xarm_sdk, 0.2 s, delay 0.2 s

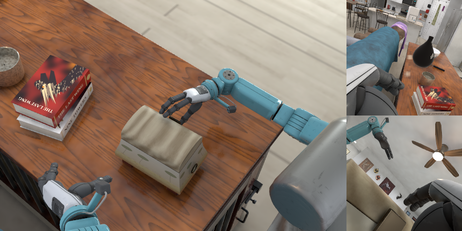R 570 -163 155, 23 82 -52, 18 49 85, 96, tips 15 -10 123, 21 104 125, 4 104 125. L 512 238 448, 30 -77 -56, -91 -41 8, 96, tips 15 12 123, 21 -106 124, 4 -106 125. Camera 118 470 1263, 34 -47 -82, -79 -62 3
right.set_servo_cartesian([569.8, -162.9, 155.2, 121.6, -2.2, 162.9])
right.set_gripper_position(850)
right.move_thumb(14.9, -9.9, 123.4)
right.move_index(21.4, 103.8, 124.6)
right.move_middle(4.2, 104.1, 124.9)
left.set_servo_cartesian([512.5, 238.5, 447.5, 171.7, -55.4, -58.8])
left.set_gripper_position(850)
left.move_thumb(15.1, 11.9, 123.1)
left.move_index(21.2, -105.6, 124.3)
left.move_middle(4.1, -106.1, 125.3)

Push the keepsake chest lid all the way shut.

right.set_servo_cartesian([555.8, -219.4, 185.7, 121.7, -2.1, 163.0])
right.move_thumb(14.9, -12.0, 122.6)
right.move_index(21.4, 105.9, 124.2)
right.move_middle(4.3, 105.8, 124.8)
left.set_servo_cartesian([512.4, 238.3, 447.6, 171.7, -55.4, -58.8])
